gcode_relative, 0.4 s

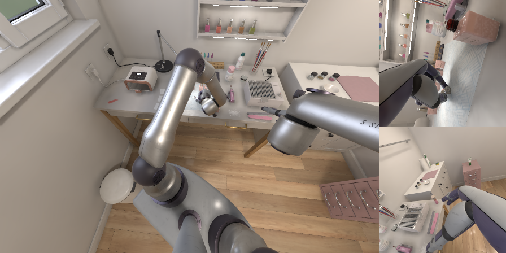R 471 -57 290, 66 46 -60, 47 -87 -16, 106, tips 17 -12 136, 28 115 137, 6 116 138, -11 33 96. L 555 369 16, 5 67 -74, -97 -15 -20, 0, tips 10 -38 136, 23 -61 137, 6 -38 93, -11 -28 73. Camera 24 41 678, 41 31 -86, 61 -79 0

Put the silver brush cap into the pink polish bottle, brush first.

T1 G91 G1 X-4.3 Y9.1 Z-18.8 A-0.5 B4.0 C4.5 S88.0
T1 M100 (thumb) 0.2 12.7 1.2
T1 M100 (index) -1.1 -12.3 0.9
T1 M100 (middle) 0.0 -13.3 0.0
T1 M100 (ring) -0.2 -1.2 -3.7
T2 G91 G1 X-0.6 Y-1.4 Z9.3 A-4.5 B-4.0 C4.0 S0.0
T2 M100 (thumb) 0.6 5.6 4.1
T2 M100 (index) 0.9 -4.2 4.8
T2 M100 (middle) 0.0 -0.3 -0.9
T2 M100 (ring) -0.1 -0.1 -2.3
